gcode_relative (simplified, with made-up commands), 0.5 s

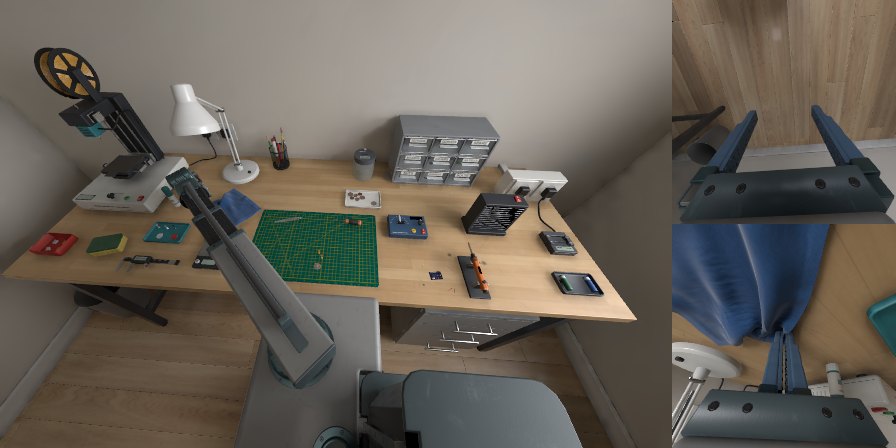R 534 -674 16, 24 -39 -89, 79 60 -6, 3. L 793 170 -10, 0 0 -100, 0 100 0, 80. Camera -34 -76 684, 4 -63 -78, -100 -7 0

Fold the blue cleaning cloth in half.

T1 G91 G1 X1.2 Y34.0 Z25.0 A-8.0 B-8.0 C7.7 S0.0
T2 G91 G1 X0.4 Y0.1 Z-0.1
